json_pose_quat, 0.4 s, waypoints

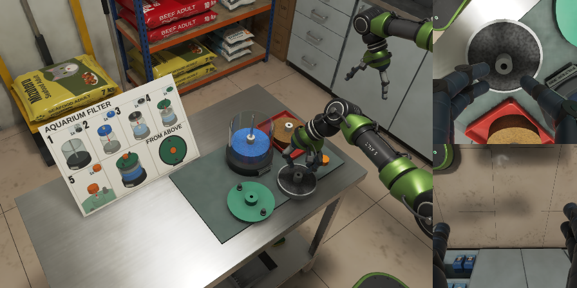R 606 -312 138, 0 0 -100, 100 0 0, 126, tips 0 -75 146, 12 74 147, -12 74 147. L 532 126 99, 0 0 -100, 78 63 0, 35, tips 0 26 146, 12 -26 147, -12 -25 147. Base. Camera 165 778 966, 51 -44 -74, -65 -76 0
{"right": {"position": [0.606, -0.312, 0.138], "rotation": [0.000, 0.707, 0.707, 0.000], "gripper": 0.126, "thumb": [0.000, -0.075, 0.146], "index": [0.012, 0.074, 0.147], "middle": [-0.012, 0.074, 0.147]}, "left": {"position": [0.532, 0.126, 0.099], "rotation": [0.002, -0.429, -0.903, 0.000], "gripper": 0.035, "thumb": [0.000, 0.026, 0.146], "index": [0.012, -0.026, 0.147], "middle": [-0.012, -0.025, 0.147]}, "base": [0.000, 0.000, 0.000]}

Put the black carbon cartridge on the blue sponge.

{"right": {"position": [0.605, -0.312, 0.138]}, "left": {"position": [0.532, 0.125, 0.081], "rotation": [0.000, -0.429, -0.903, 0.000], "thumb": [0.000, 0.027, 0.146], "index": [0.012, -0.027, 0.147], "middle": [-0.012, -0.026, 0.147]}}
